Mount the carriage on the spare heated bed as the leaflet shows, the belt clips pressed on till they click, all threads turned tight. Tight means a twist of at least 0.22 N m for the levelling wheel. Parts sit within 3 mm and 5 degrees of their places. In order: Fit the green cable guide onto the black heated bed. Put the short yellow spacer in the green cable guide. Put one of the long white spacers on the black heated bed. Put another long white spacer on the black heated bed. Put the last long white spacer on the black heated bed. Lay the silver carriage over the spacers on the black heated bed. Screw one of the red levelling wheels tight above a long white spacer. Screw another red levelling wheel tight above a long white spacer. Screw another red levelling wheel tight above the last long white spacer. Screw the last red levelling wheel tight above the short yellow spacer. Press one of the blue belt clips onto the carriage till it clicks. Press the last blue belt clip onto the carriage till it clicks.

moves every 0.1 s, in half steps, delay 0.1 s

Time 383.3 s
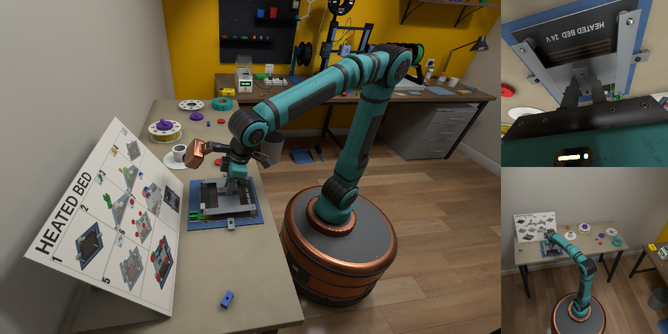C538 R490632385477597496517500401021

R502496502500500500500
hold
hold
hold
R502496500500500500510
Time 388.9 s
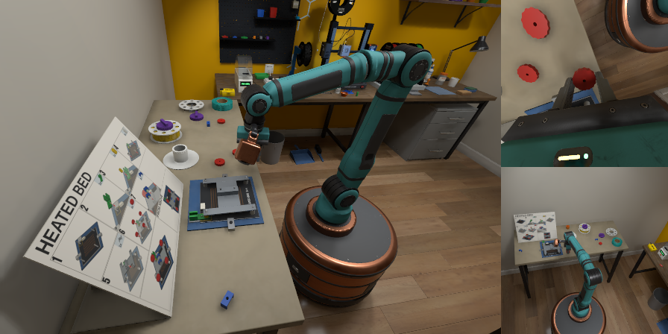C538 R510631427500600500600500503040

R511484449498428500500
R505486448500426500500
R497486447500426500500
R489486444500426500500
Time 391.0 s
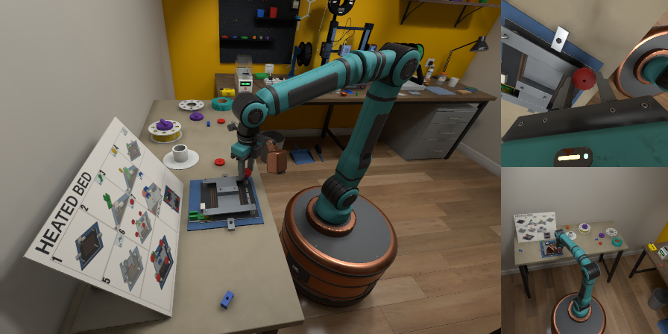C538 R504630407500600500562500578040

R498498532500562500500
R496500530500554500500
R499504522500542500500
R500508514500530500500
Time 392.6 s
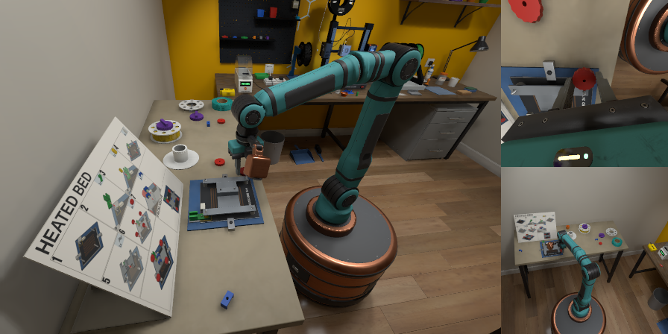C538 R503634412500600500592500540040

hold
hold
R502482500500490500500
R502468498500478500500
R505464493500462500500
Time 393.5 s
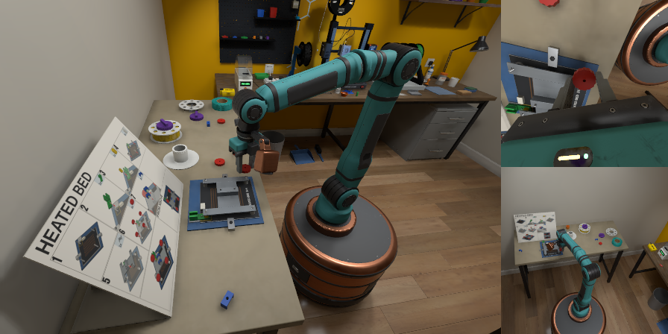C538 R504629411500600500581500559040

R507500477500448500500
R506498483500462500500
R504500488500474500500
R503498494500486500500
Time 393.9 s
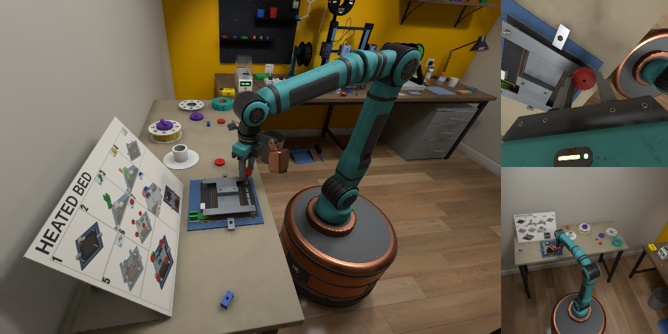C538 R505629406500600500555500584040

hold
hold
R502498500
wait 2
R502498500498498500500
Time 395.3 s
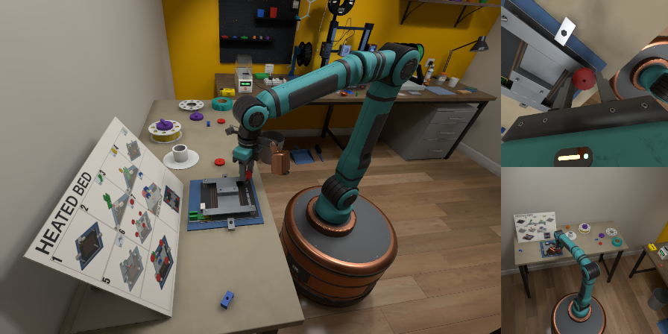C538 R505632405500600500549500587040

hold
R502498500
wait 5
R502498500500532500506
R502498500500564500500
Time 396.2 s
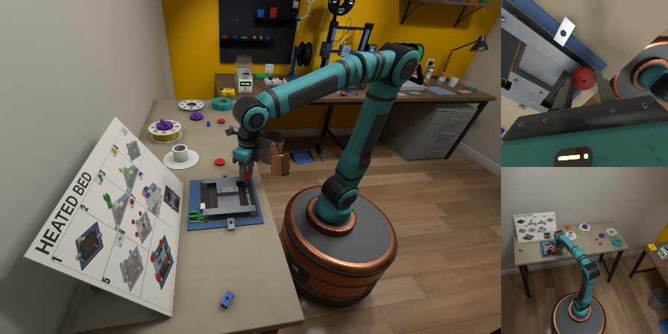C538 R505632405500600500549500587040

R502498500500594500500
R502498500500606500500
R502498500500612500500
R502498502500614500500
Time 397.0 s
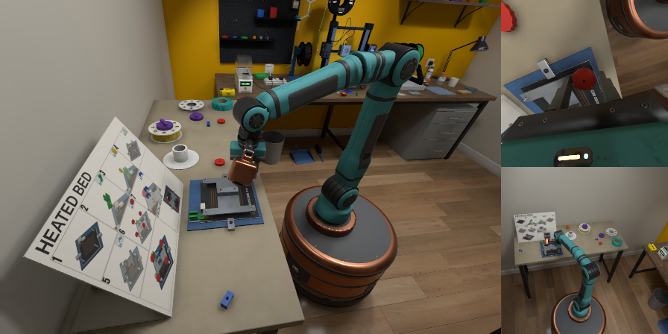C538 R505632405500600500600500494052

R466500465
R460500470
R452498483
R447498501
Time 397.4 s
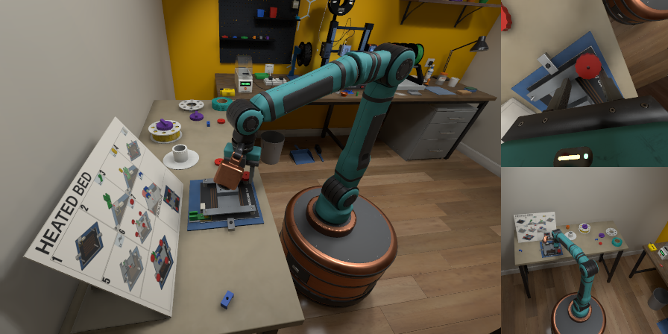C538 R500632399500600500599500483053

R451498520
R461498533
R476498545
R491498555
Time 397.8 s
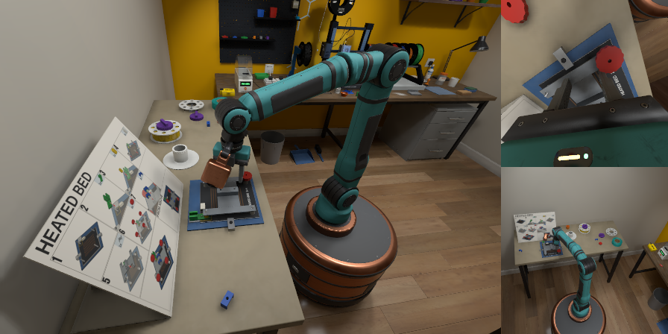C538 R492632401500600499598500483051

R506498559
R519498557
R530498546
R542498536
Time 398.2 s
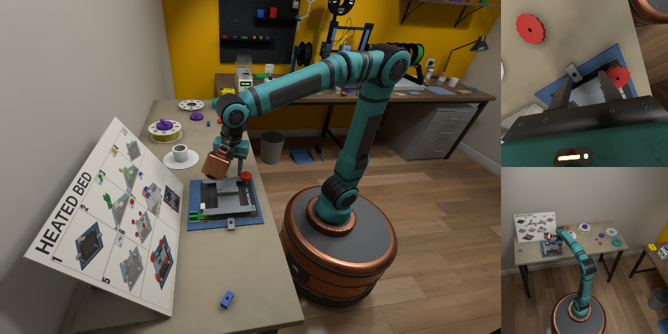C538 R491633410500600499599500483051

R552498519
R556498501
R553498483
R544498470
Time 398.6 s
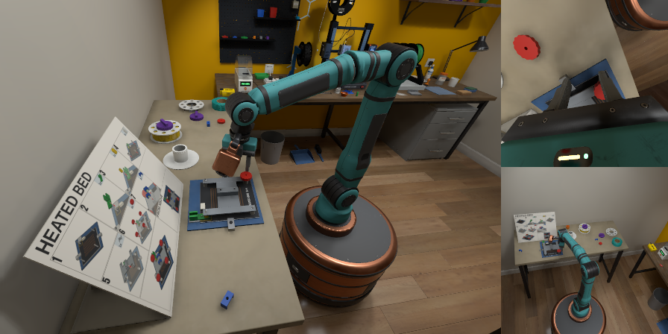C538 R498633414499600500599501483051

R530498456
R513498445
R497498443
R487498446
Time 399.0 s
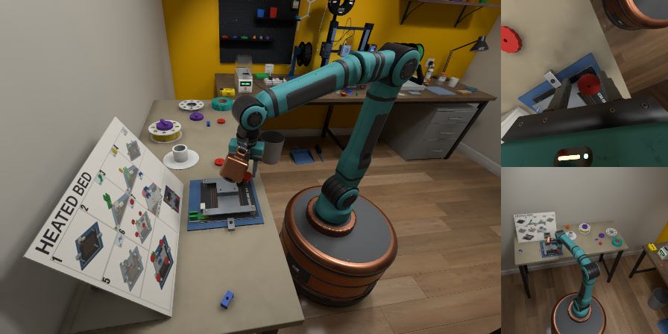C538 R504633408500600500599500484052

R476498454
R464498465
R452498481
R447498501
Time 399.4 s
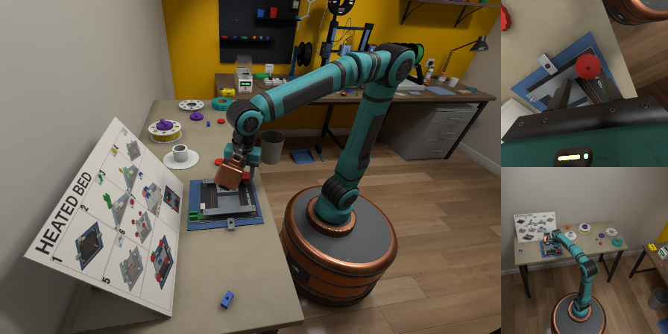C538 R501633400501600500599499483053

R451498520
R459498533
R476498545
R491498555
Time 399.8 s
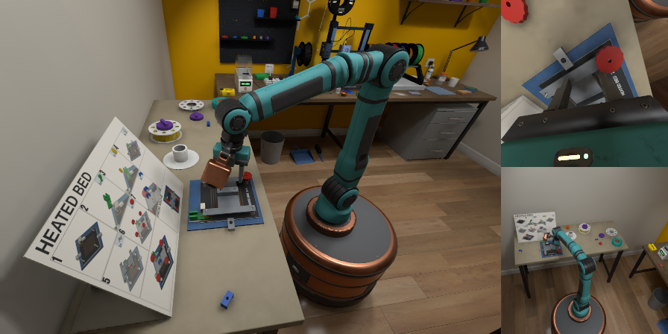C538 R492633400500600499599500483052

R506498557
R517498557
R530498546
R542498536
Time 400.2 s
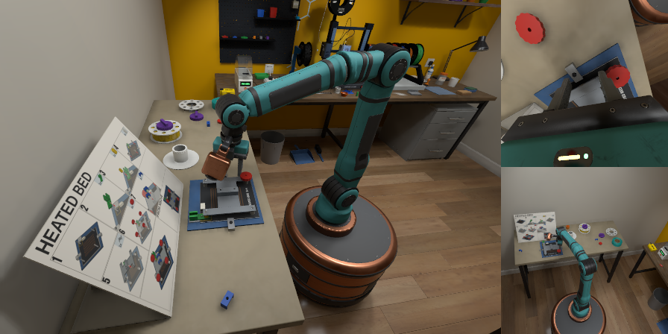C538 R491633410500600499599500483051

R552498519
R556498501
R553498483
R544498470
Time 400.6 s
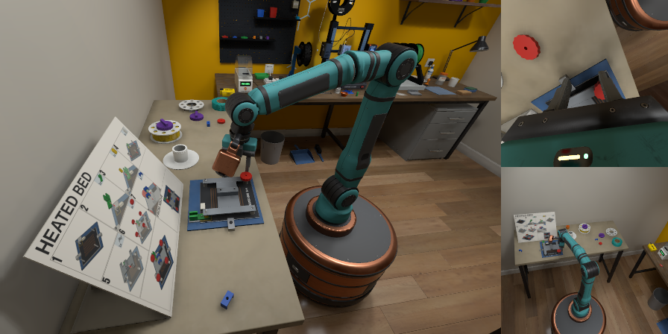C538 R498633414499600500599501483051

R530498456
R513498445
R497498443
R487498446
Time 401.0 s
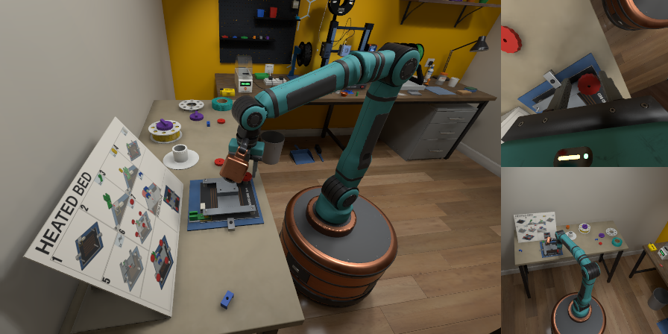C538 R504633407500600500599500484052

R476498454
R464498465
R452498481
R447498501
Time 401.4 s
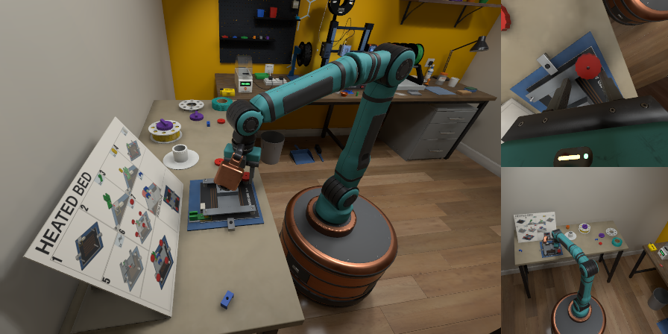C538 R500633399501600500599499483053

R451498520
R459498533
R476498545
R491498555
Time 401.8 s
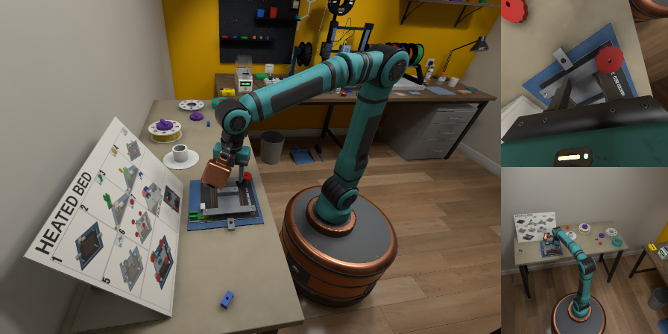C538 R492633401500600499599500483051

R504498561
R512498560
R527498554
R541498544
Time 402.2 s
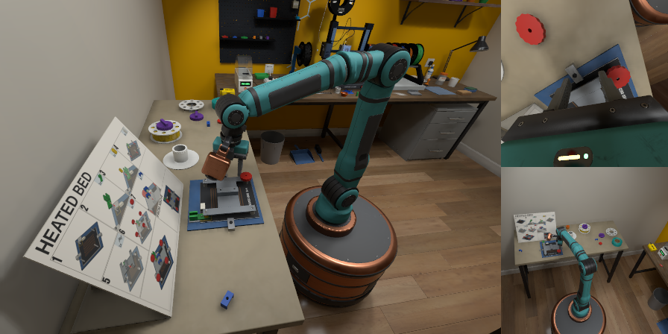C538 R491633410500600499599500483052

R553498525
R560498506
R559498484
R551498466
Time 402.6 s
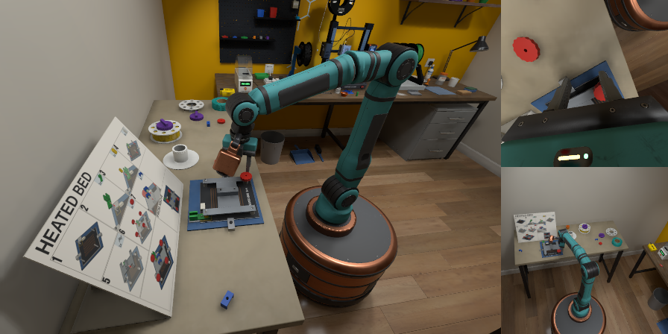C538 R499633414500600500599500484052

R535498452
R517498448
R506498458
hold
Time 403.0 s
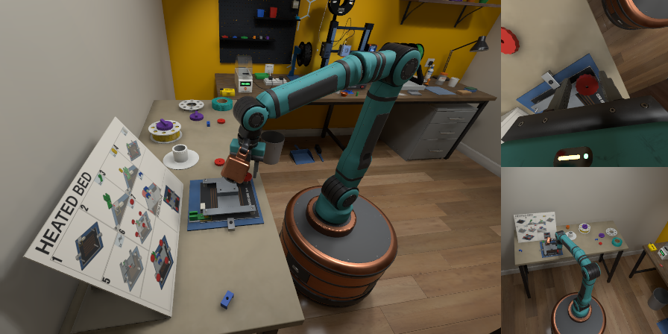C538 R505633407500600500599500484052

hold
hold
hold
hold
R502498502500538500486
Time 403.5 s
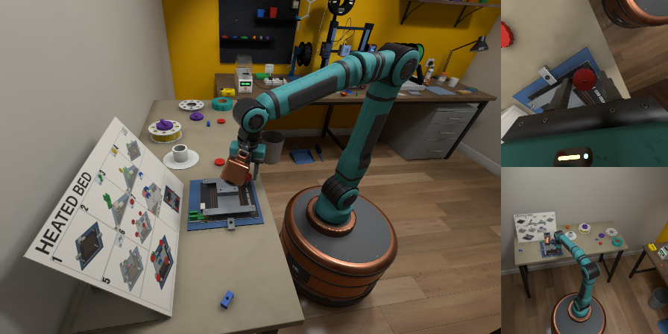C538 R505633405500600500599500484052

R502498502500578500500
R502498500500614500500
R502498500500628500500
R502498500500636500500
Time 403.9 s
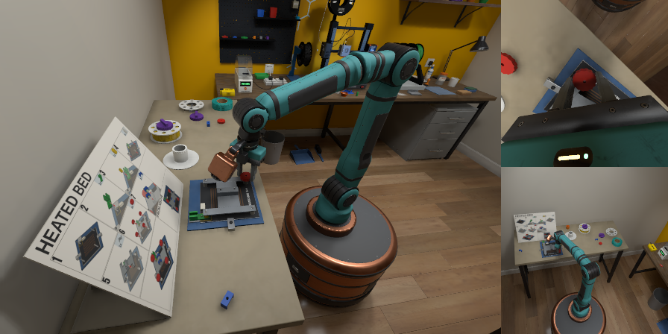C538 R505633405500600500583500444040

R502498500500634500496
R502498500500610500500
R502498500500582500500
R502498500500560500500
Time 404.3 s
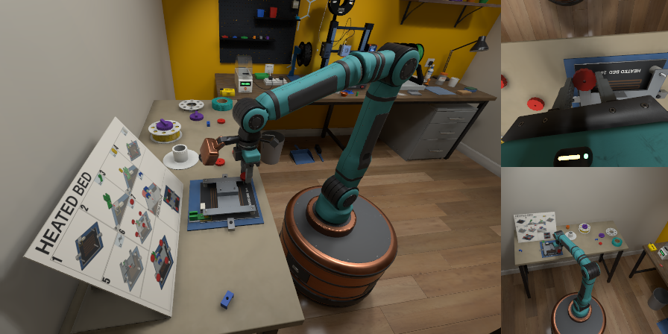C538 R505633405500600500527500404040

R502498500500550500500
R502498502500548500500
R502498500500498500500
hold
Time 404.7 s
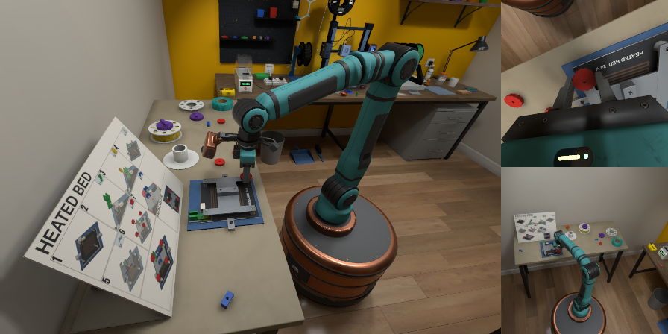C538 R505633405500600500498500400040

hold
hold
hold
R502498500500514500504
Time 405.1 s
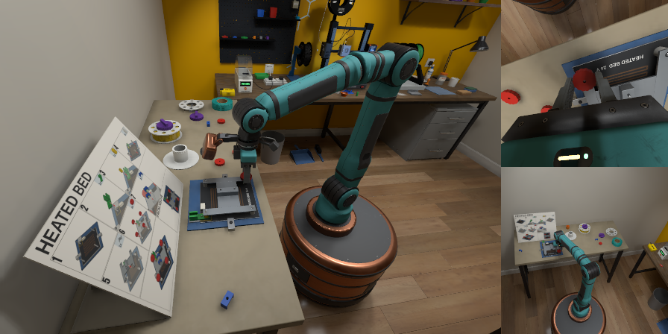C538 R505633405500600500508500400040

R502498500500528500500
R502498500500540500500
R502498500500546500500
R502498500500546500500
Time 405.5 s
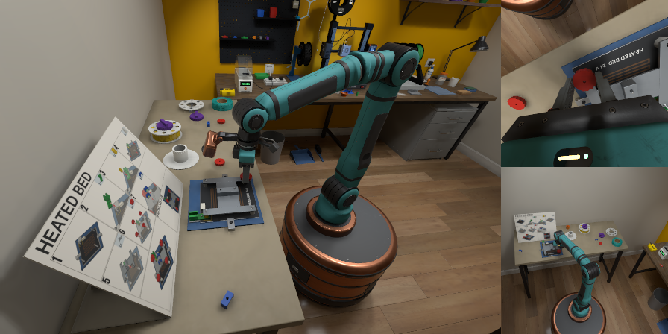C538 R505633405500600500496500400040

R502498500500544500500
R502498500500532500500
hold
hold
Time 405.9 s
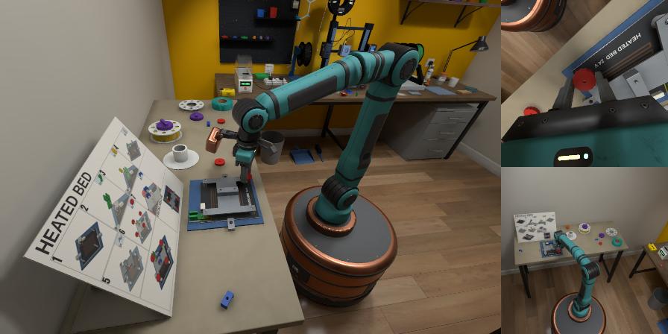C538 R505633405500600500472500404040

hold
hold
R502498500500512502500
R502498500500520502500
R502498500500520500500
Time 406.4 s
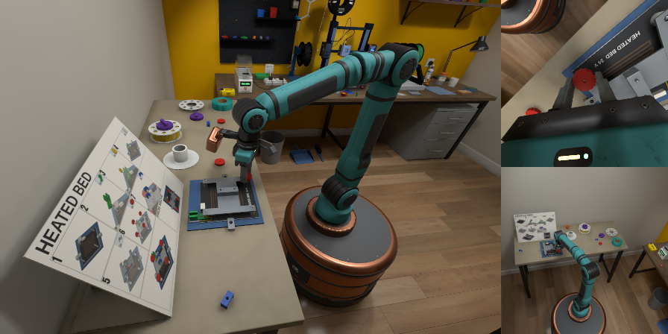C538 R505633405500600500470500405040

R502498500498514500500
hold
hold
hold
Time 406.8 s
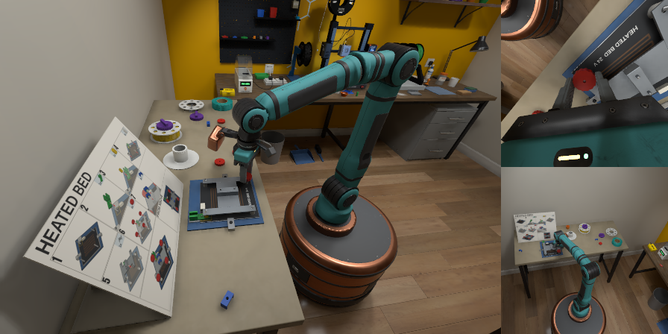C538 R505633405500600500462500407040

R502498500500502500510
R502498500500502500509
hold
hold
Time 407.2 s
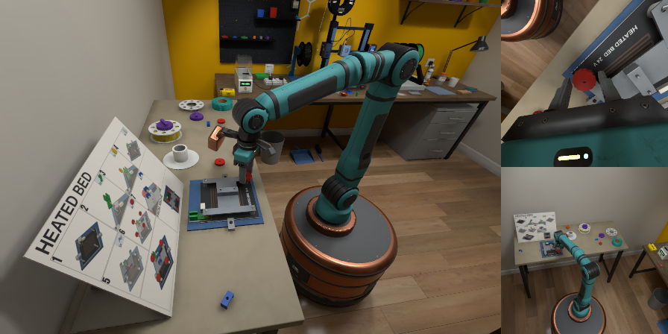C538 R505633405500600500462500408050

R502486502
R501464504500498502500
R500446518500486502506
R497440538498470500500
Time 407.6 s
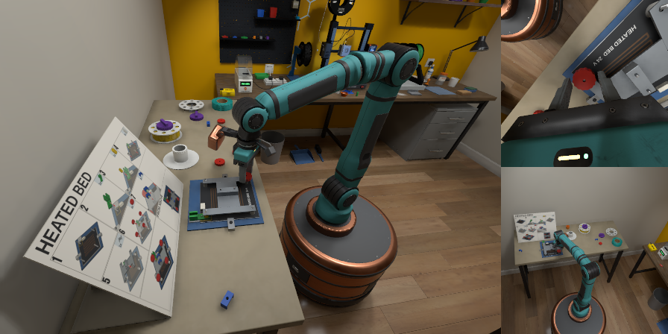C538 R505632405500600500461500408049

R492450559498452500500
R488468573500440500500
R487484581500432500500
R489492585500428500500
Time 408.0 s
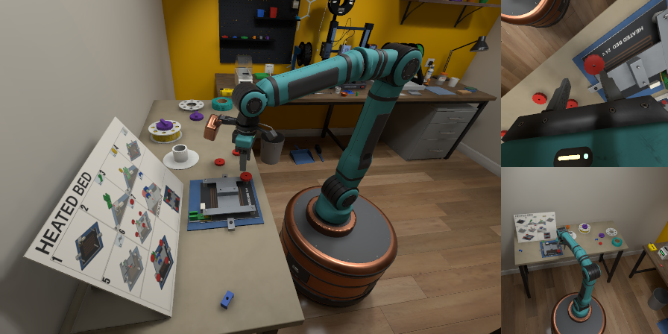C538 R503624411500600500478500402055

R489496585500428500500
R488498587500428500500
R486498587500428500500
R486498587500428500500
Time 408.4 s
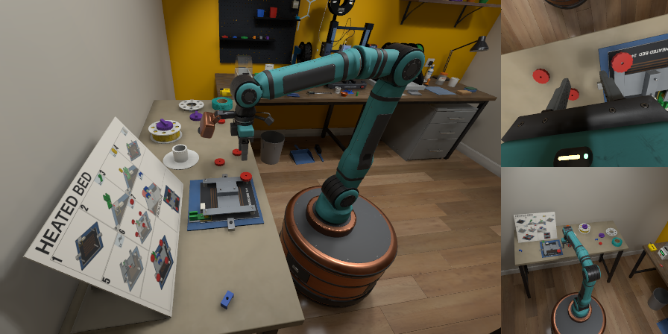C538 R501623426500600499523499403055

R486498587500428502500
R487498585502428502500
R487502583502430502500
R488508577502436500500
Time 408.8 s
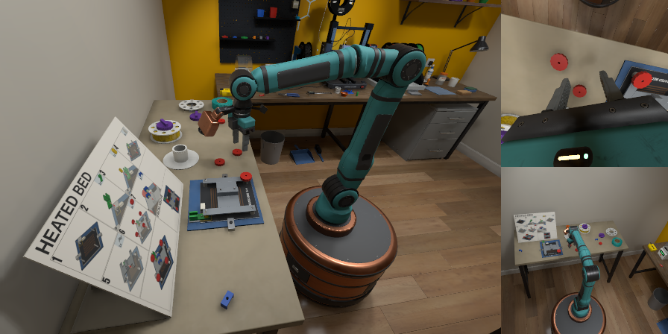C538 R498623440500600499560499420055

R492520563500448500500
R494534546500462500500
R498538528500476500500
R500534514
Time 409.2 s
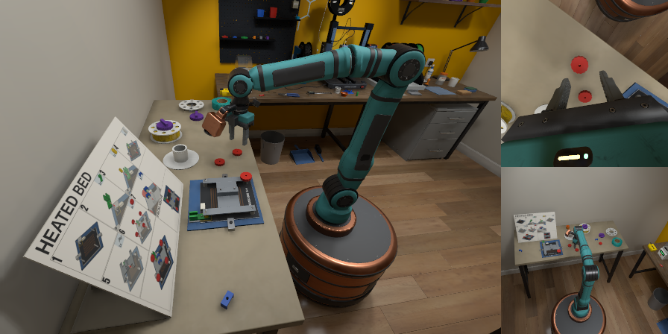C538 R496626451500600499582499443055

R501522506
hold
hold
hold
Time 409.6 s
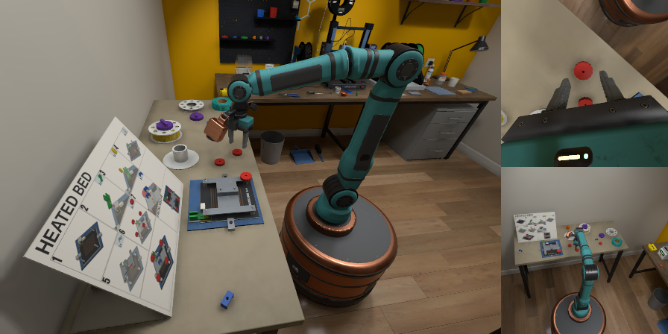C538 R495631453500600500585499448055

hold
R500520502
R499542504500498500500
R499556504
R502552502
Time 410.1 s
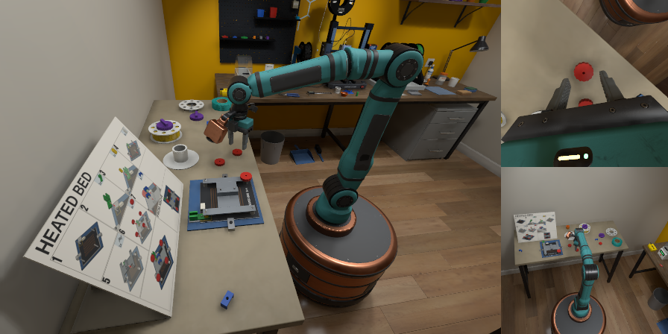C538 R495633453500600500585500448055

R502536500
R502518500502500500479
hold
hold
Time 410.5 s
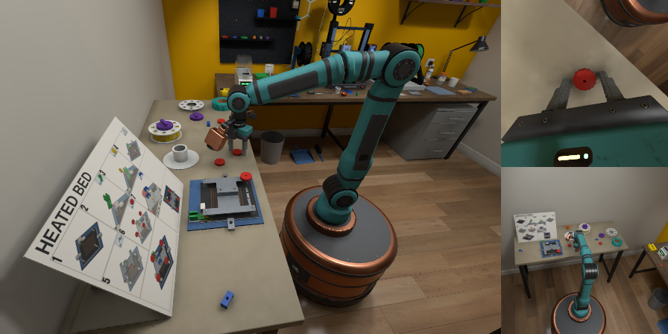C538 R495641454500600500586499449051

hold
R502494500
R504476499
R509456491498494502490
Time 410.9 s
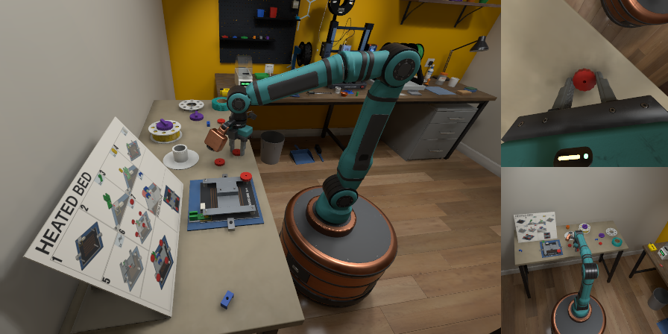C538 R495641454501600500586500449040

R534448468498478502500
R562454442500460500500
R588468417500442500500
R598478402500432500500
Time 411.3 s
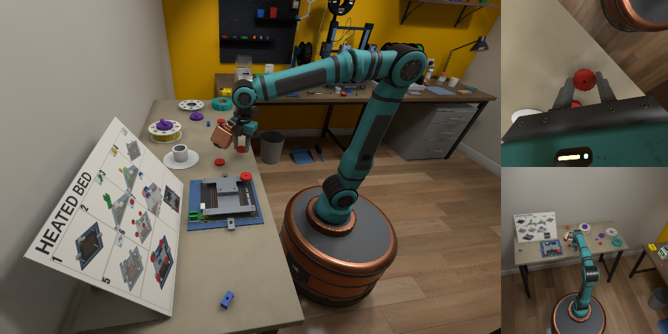C538 R501633448500600500592500461040

R593484393498426500500
R581486390498424498500
R566488386498424498500
R552486384498424498500
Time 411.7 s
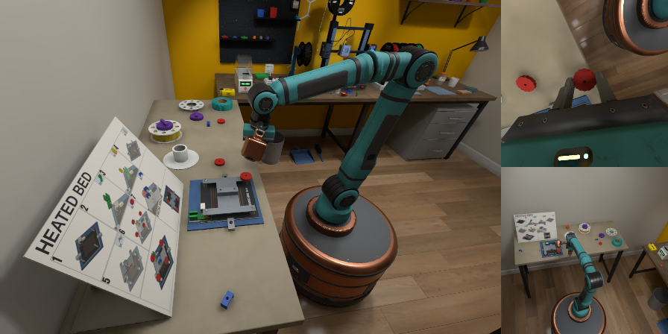C538 R516631431500600501600500501040

R538486380498424498500
R526486378498424500500
R512486377498424500500
R501486375498424500500
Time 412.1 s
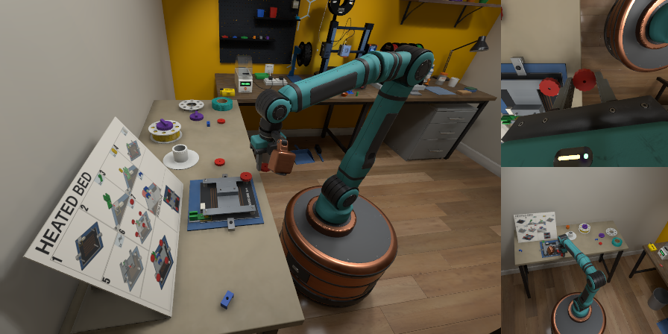C538 R522629412500600501590500543040

R487488373498424500500
R475488372500424500500
R459488369500426500500
R448488372500428500500
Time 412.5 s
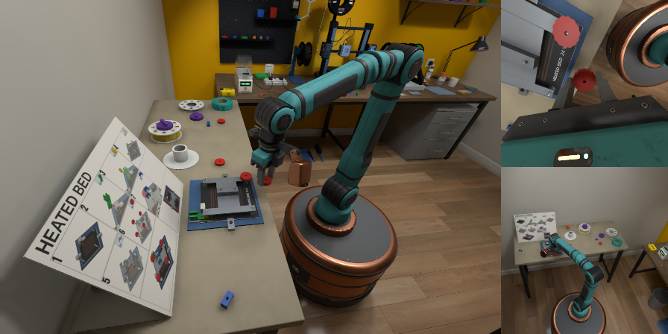C538 R520627391500600501564500577040

R449492386498436500500
R456498407498448500500
R472510440498466500500
R484520468500482500500
